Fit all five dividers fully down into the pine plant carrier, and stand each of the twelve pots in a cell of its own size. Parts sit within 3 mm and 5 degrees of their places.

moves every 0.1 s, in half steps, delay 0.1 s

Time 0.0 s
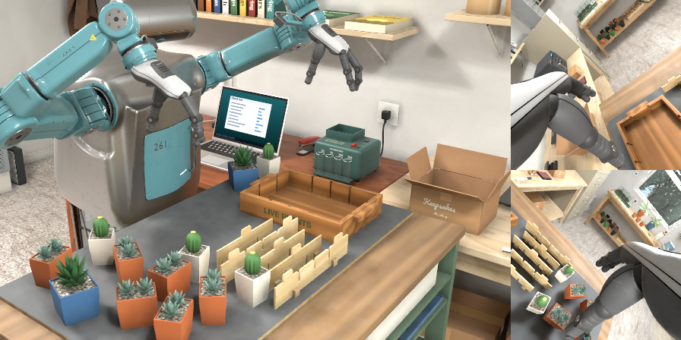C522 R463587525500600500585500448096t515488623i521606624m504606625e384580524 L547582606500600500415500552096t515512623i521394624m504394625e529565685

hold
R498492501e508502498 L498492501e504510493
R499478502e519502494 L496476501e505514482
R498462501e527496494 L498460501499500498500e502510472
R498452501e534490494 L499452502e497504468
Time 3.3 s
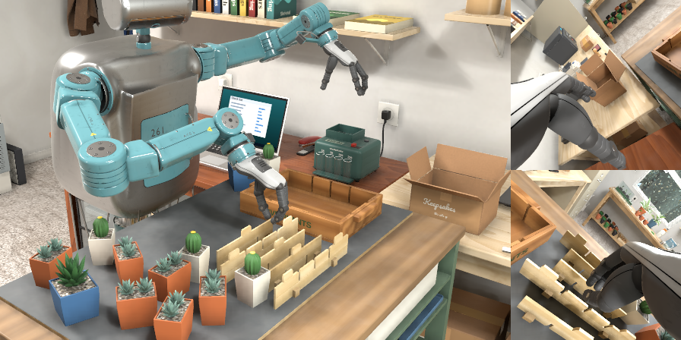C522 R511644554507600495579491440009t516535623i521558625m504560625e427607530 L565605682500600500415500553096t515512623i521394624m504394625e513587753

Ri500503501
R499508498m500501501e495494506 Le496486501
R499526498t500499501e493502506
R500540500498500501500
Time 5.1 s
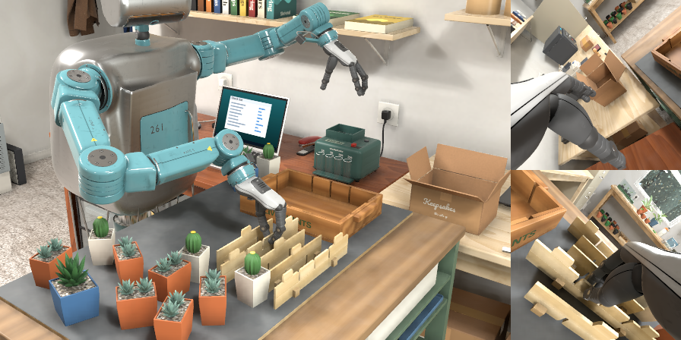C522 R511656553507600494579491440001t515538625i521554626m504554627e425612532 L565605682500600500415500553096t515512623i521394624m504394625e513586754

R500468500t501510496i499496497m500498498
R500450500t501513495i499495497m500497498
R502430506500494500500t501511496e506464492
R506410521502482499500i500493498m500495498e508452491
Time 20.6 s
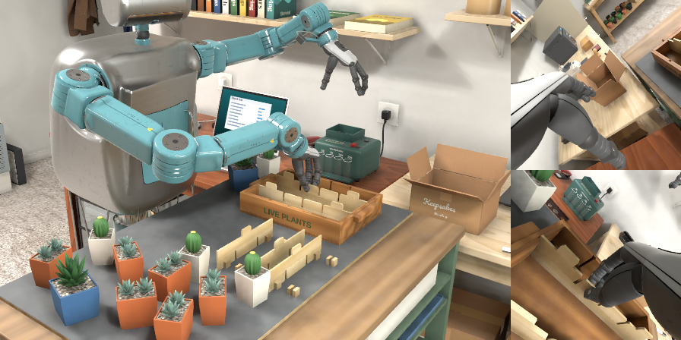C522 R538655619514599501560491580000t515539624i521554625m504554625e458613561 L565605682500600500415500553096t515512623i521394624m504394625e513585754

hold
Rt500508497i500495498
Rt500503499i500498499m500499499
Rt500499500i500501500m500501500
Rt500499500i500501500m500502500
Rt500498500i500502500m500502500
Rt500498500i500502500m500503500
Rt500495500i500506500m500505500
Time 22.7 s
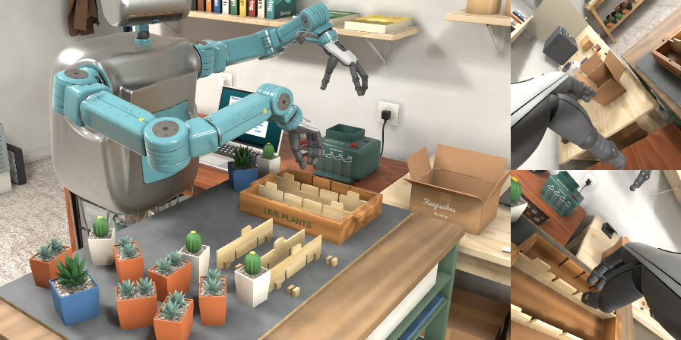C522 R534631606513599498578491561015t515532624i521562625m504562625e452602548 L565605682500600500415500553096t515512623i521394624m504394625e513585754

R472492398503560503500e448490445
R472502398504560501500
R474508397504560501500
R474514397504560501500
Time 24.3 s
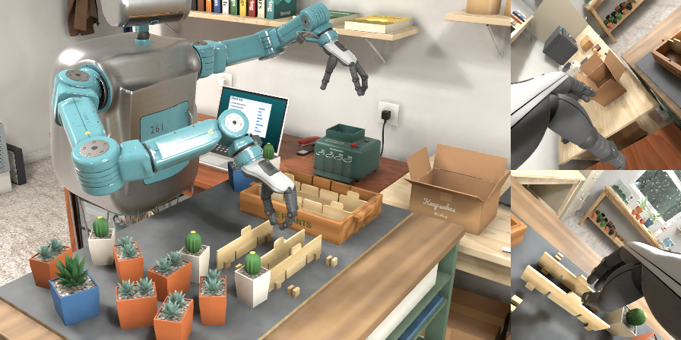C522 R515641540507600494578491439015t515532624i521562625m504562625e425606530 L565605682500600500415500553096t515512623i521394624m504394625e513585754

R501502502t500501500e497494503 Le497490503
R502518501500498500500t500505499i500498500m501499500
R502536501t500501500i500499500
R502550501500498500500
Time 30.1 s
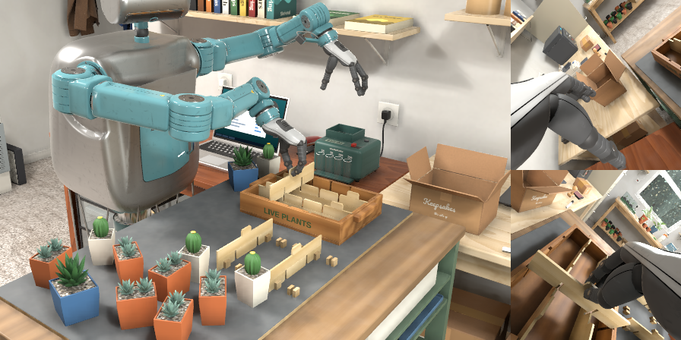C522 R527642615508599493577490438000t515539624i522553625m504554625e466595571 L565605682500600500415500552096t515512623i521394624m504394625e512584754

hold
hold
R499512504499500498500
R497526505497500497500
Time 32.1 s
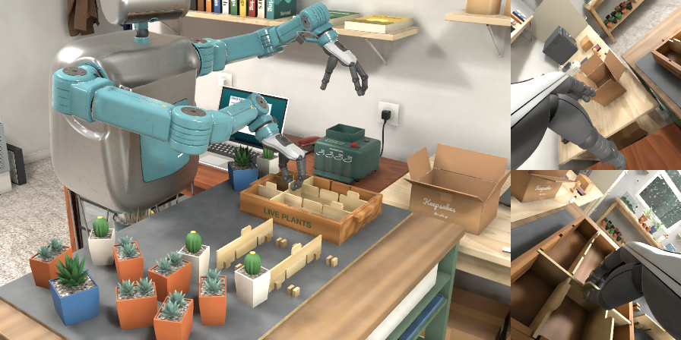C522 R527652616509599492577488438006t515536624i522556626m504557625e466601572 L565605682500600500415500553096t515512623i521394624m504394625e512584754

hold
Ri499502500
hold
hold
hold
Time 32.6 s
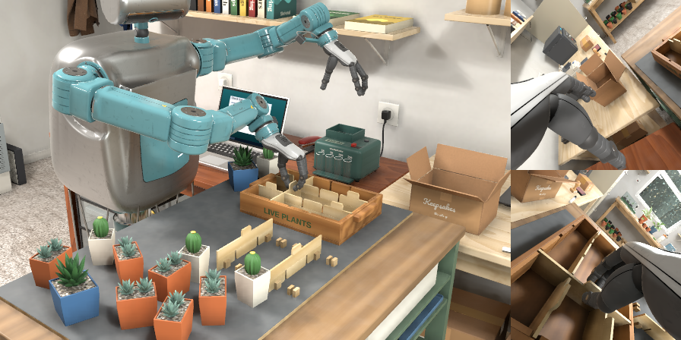C522 R527652616509599492577488438015t515532624i521562626m504562625e466601572 L565605682500600500415500553096t515512623i521394624m504394625e512584754

R500480500
R499458498
R494436487
R488424472
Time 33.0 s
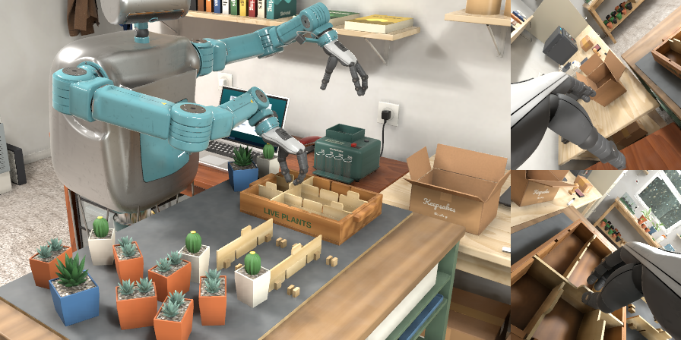C522 R527644615509599492577488438015t515532624i521562626m504562625e466598571 L565605682500600500415500553096t515512623i521394624m504394625e512584754

R472430440e477460438
R459446410501498502500e459468410
R449472392e440484397
R447496386e425498397
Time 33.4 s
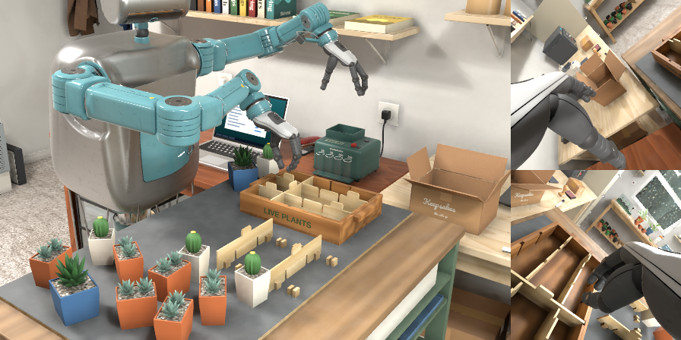C522 R519633598509599492578488439015t515532624i521562626m504562625e458592554 L565605682500600500415500553096t515512623i521394624m504394625e512584754

R447512384502500501500e412504401
R447522386
R448526388501498504500
R449528392
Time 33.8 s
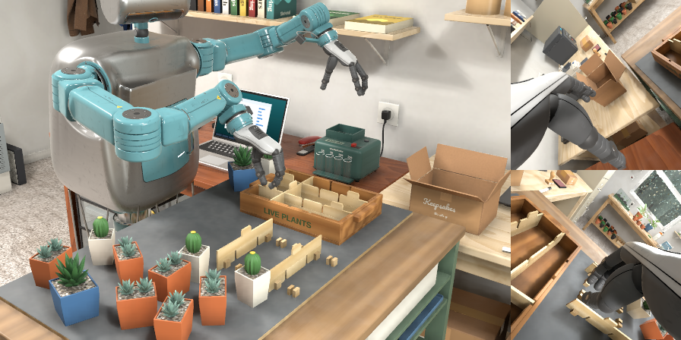C522 R507636574508599494579490439015t515532624i521562626m504562625e438594535 L565605682500600500415500553096t515512623i521394624m504394625e512584754

R454524403501500502500e403502448
R461520420
R472512442501500502500
R482506460
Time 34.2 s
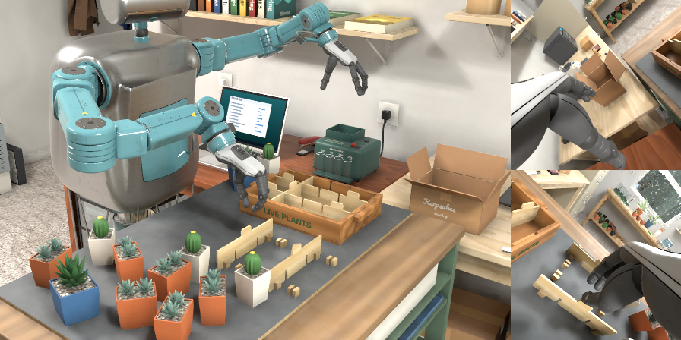C522 R499641557507600494579491439015t515532624i521562626m504562625e420594527 L565605682500600500415500553096t515512623i521394624m504394625e512584754

R491502478
R496500493500500500500
R500500500
hold
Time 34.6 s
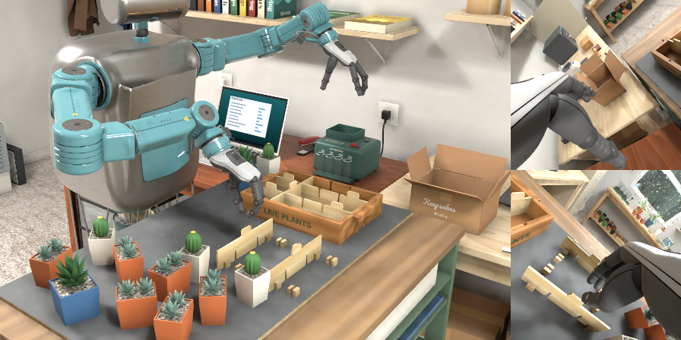C522 R498641554507600494579491439015t515532624i521562626m504562625e417594526 L565605682500600500415500553096t515512623i521394624m504394625e512584754

R500504500
R500520500
R500536500
R500546500
R500546500
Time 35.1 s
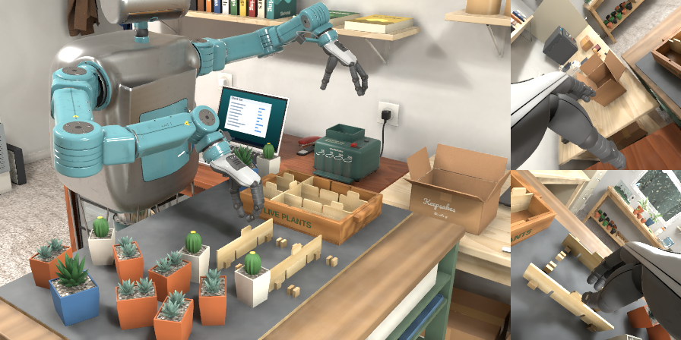C522 R498646554507600494579491439015t515532624i521562626m504562625e417597526 L565605682500600500415500553096t515512623i521394624m504394625e512584754

R500540500
R500530500
R500516500e500502500
Re502496499
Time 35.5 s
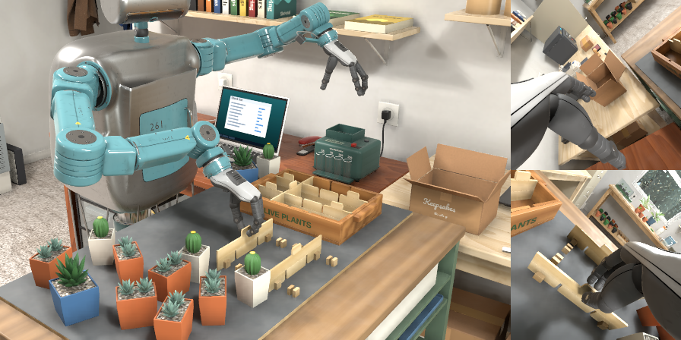C522 R498653554507600494579491439015t515532624i521562626m504562625e417600527 L565605682500600500415500553096t515512623i521394624m504394625e512584754

hold
hold
Rt500504500i500494500m500495500
hold
Rt500504500i500494500m500495500
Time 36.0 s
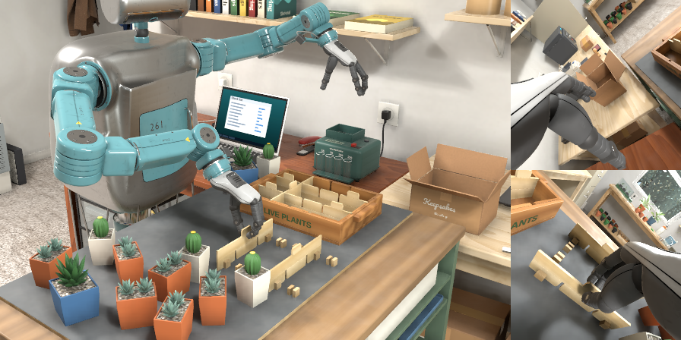C522 R498654554507600494579491439010t515534624i521559626m504559625e417600527 L565605682500600500415500553096t515512623i521394624m504394625e512584754

Rt500504500i500494500m500495500
Rt500504500i500494500m500495500
Rt500504500m500495500
R500494500t500502499i500496498m500500499
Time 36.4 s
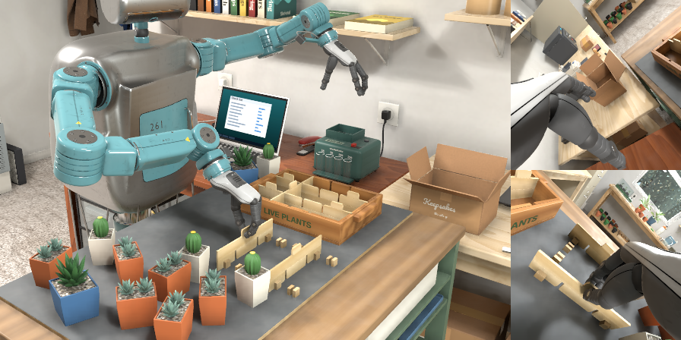C522 R498653554507600494579491439002t515537625i521554627m504554626e417600527 L565605682500600500415500553096t515512623i521394624m504394625e512584754

R500482500t501507497i500495497m500499498
R502464501t501512496i499493497m500498498
R508446506t501511496
R520432517502500499500i499492497m500497499
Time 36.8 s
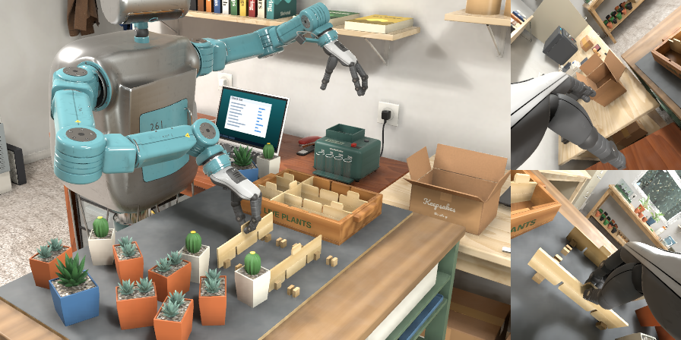C522 R498648554507600494579491439000t515538624i521553626m504554625e418597526 L565605682500600500415500553096t515512623i521394624m504394625e512584754

R536422531e550464514
R555424544e569460523
R569436557502500499500e587466539
R578452565e590476548
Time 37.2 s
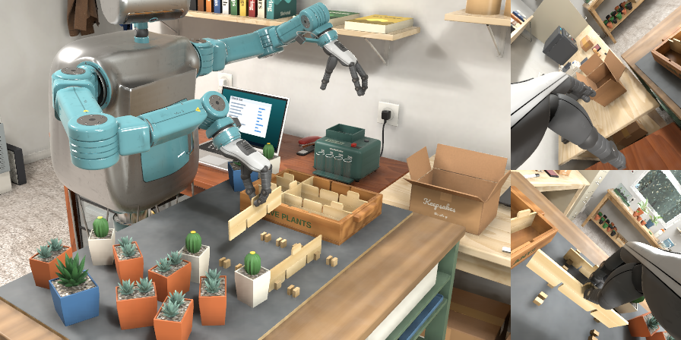C522 R507633562507600495579491439000t515538624i521552625m504554625e431590531 L565605682500600500415500553096t515512623i521394624m504394625e512584754

R581466568501500498500e588484557
R583478569501500498500e583488563
R584488571501500498500e579492570
R586498572501500498500e575498578
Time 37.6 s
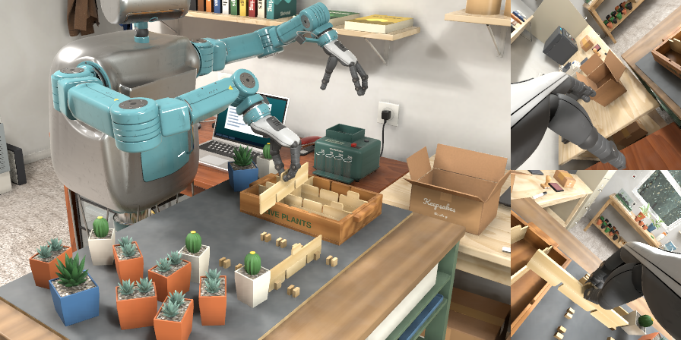C522 R524626576508600497579492439000t515538624i521552625m504554625e449587544 L565605682500600500415500552096t515512623i521394624m504394625e512584754

R586504572503500497500e568502582
R581514568e558506581
R575522561501500496500e549508579
R560524549501500496500
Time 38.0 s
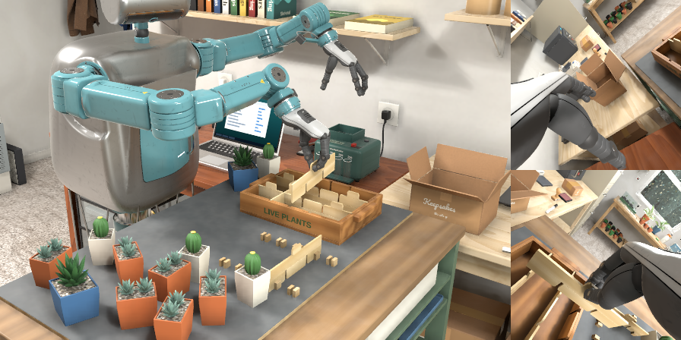C522 R542628591509600499579492439000t515538624i521552625m504554625e463588562 L565605682500600500415500552096t515512623i521394624m504394625e513584754

R543524533
R524518518
R511508507
hold
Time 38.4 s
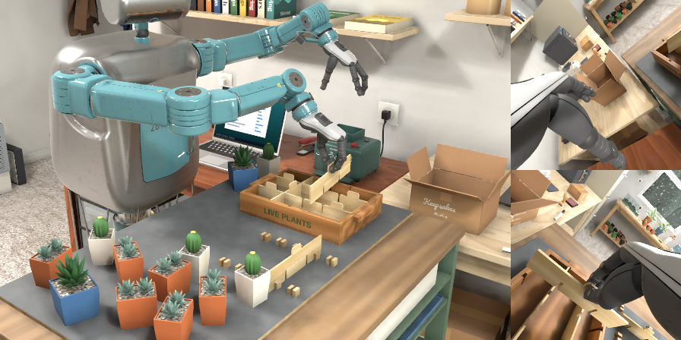C522 R550632597510600499578491439000t515538624i521552625m504554625e466589569 L565605682500600500415500553096t515512623i521394624m504394625e513584754

R500500500
hold
R500508500498502501500
R501518502492506502500
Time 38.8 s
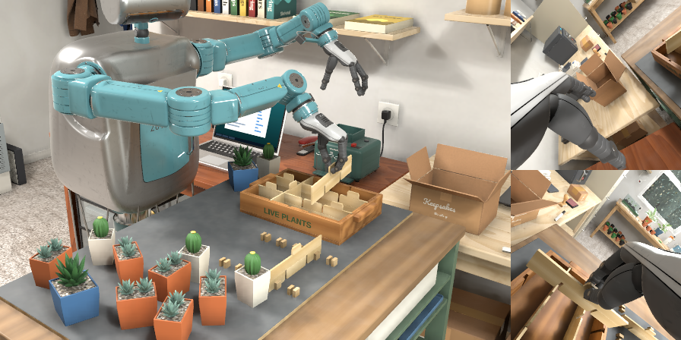C522 R550632597510599498578491438000t515538624i521552625m504554625e466590570 L565605682500600500415500553096t515512623i521394624m504394625e513584754

R501524504490506503500
R501524502
R500520500
R499518498
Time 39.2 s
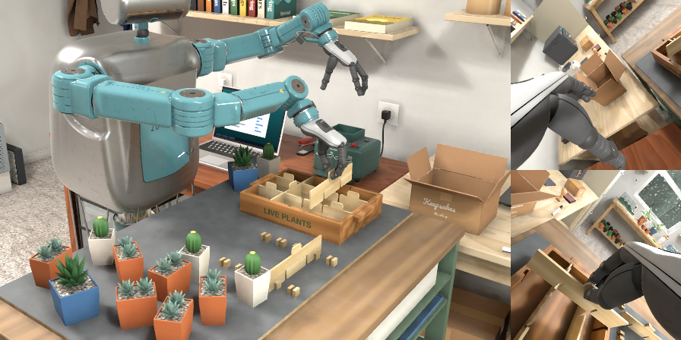C522 R550637597509599494577489437000t515538624i521552625m504554625e467592573 L565605682500600500415500553096t515512623i521394624m504394625e513584754

R499514498
R499510498
R499508498499500502500
R500510500495500504500
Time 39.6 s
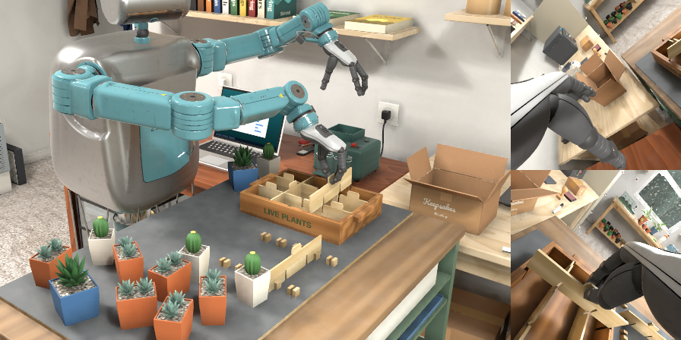C522 R550640597508599494577490437000t515538624i521552625m504554625e467593573 L565605682500600500415500553096t515512623i521394624m504394625e513584754

R501512504495500504500
R504512505495500504500
R503508503495500504500
R501504502
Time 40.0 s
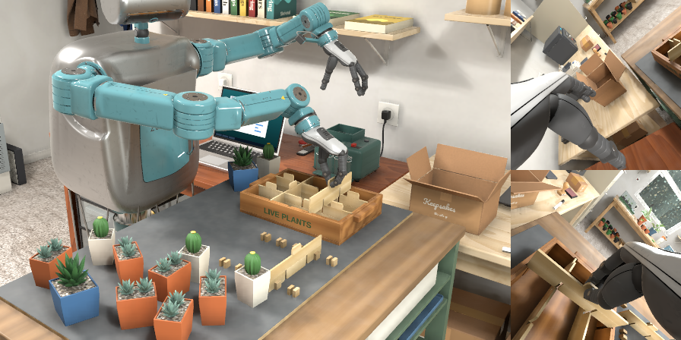C522 R551642597505599490577489437000t515538624i521552625m504554625e468594576 L565605682500600500415500553096t515512623i521394624m504394625e513584754

hold
hold
R500514500
R501528502501502502500
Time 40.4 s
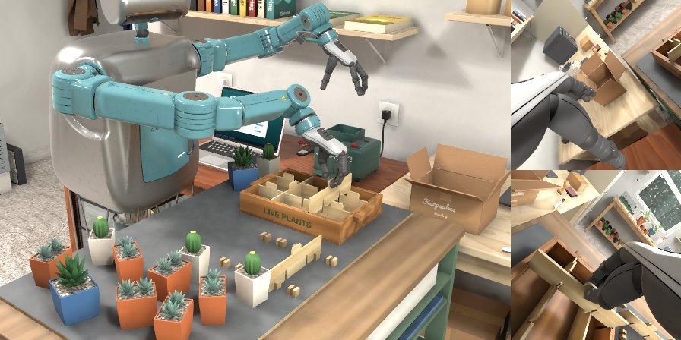C522 R550643598505599489577489437000t515538624i521552625m504554625e468594576 L565605682500600500415500553096t515512623i521394624m504394625e513584754

R501536502
R500534500
R500532500
R500524500
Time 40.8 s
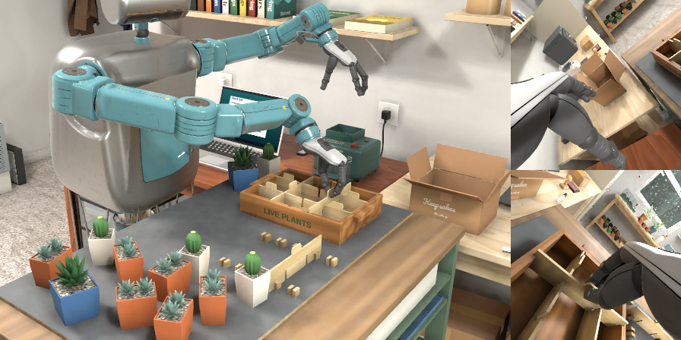C522 R551650598504599489577490436000t515538624i521552625m504554625e468598578 L565605682500600500415500553096t515512623i521394624m504394625e513584754

R500514500
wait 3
Rt501505499i500497499m500498499
Rt501500500i500499500m500499500
Rt500499500i500501500m500501500
Rt500499500i500502500m500502500
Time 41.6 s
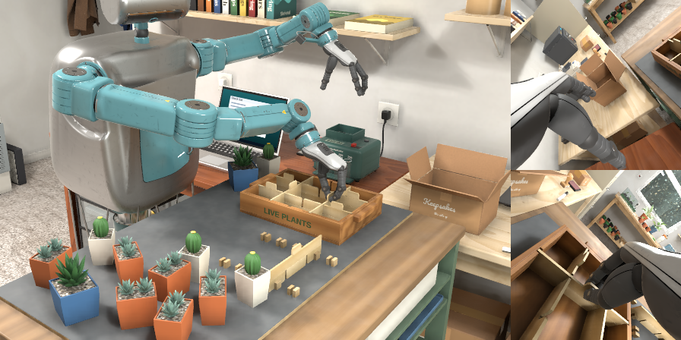C522 R551652598504599489577490436002t515537624i521553626m504554625e468599578 L565605682500600500415500553096t515512623i521394624m504394625e513584754

Rt500498500i500502500m500503500
Rt500497500i500503500m500503500
Rt500495500i500507500m500506500
Rt500497500
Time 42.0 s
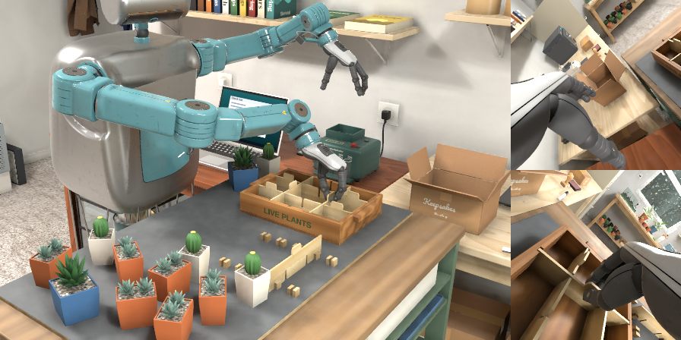C522 R550652598504599489577490436007t515534624i521556626m504557625e468599578 L565605682500600500415500553096t515512623i521394624m504394625e513584754

hold
hold
hold
hold
R500480500e501482498
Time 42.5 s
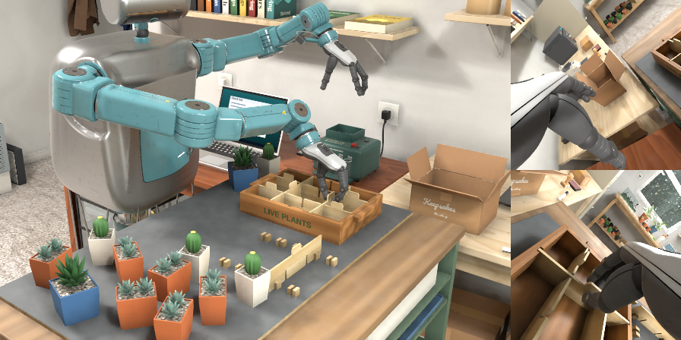C522 R551652598504599489577490436015t515532624i521561626m504562625e468599578 L565605682500600500415500553096t515512623i521394624m504394625e513584754

R499458498e502470491
R494434487e498462478
R487422470e490460459
R477426436502498499500e476462428
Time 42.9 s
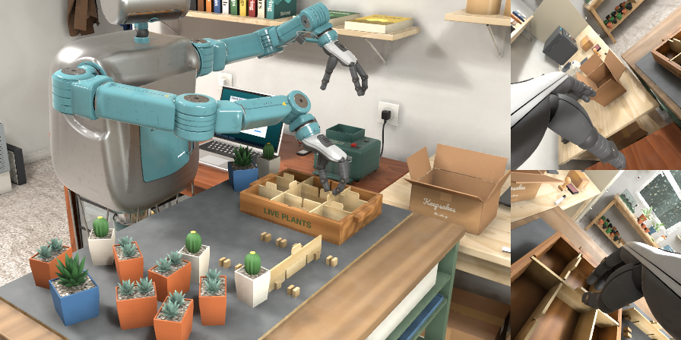C522 R550642596505599489576490436015t515532624i521561626m504562625e467592574 L565605682500600500415500553096t515512623i521394624m504394625e512584754

R464448406e458474402
R456474386502498499500e446490395
R452496381504498499500e434504397
R452510381504498499500e428508407
